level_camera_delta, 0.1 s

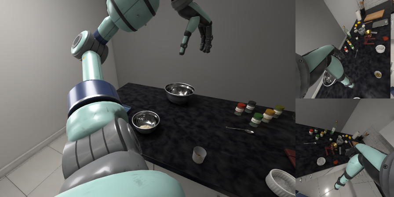R 375 32 60, 0 100 0, 94 0 35, 96, tips 15 -12 123, 21 106 124, 4 106 125, -13 107 122. L 164 61 435, 1 100 -2, -93 0 -36, 91, tips 15 6 125, 21 -100 126, 4 -101 125, -12 -101 122. Camera 532, -1 50 86, 100 1 0

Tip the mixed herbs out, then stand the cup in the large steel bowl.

R500500500 L504546492493496496499t499501500i500500500m500502500r500500500
